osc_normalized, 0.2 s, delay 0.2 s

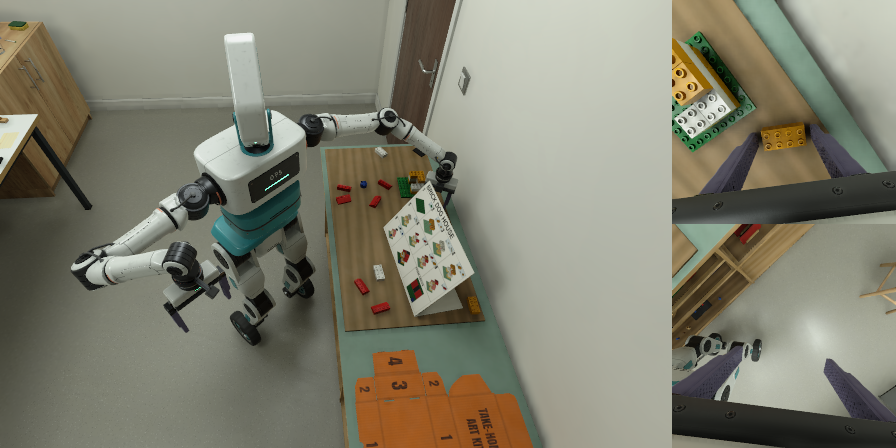R 304 -402 332, 0 0 -100, 0 -100 0, 128. L 419 647 28, 0 0 -100, 94 35 0, 81. Base. Camera 876 -525 1336, -41 47 -78, 72 69 3

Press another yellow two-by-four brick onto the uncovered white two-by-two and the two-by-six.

[0.000, 0.000, 0.000, 0.000, 0.000, 0.000, -1.00, -0.002, 0.001, 0.003, 0.002, -0.004, 0.002, 0.18, 0.000, 0.000, 0.000]
